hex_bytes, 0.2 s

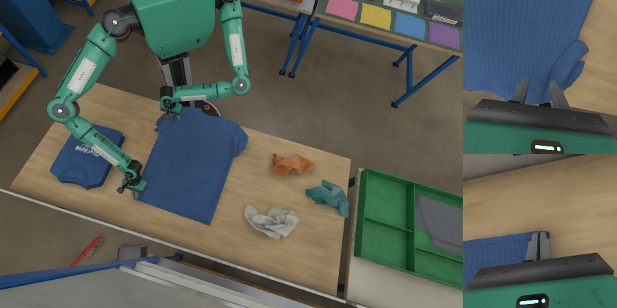R -417 1297 262, -13 89 -45, -96 0 28, 3. L -243 1221 718, 1 100 0, -97 1 23, 41. Base. Camera 2123, 7 93 37, 100 -8 0

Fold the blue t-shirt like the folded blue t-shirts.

800800800800800800F327BE9A98338057F984C9FC800800800
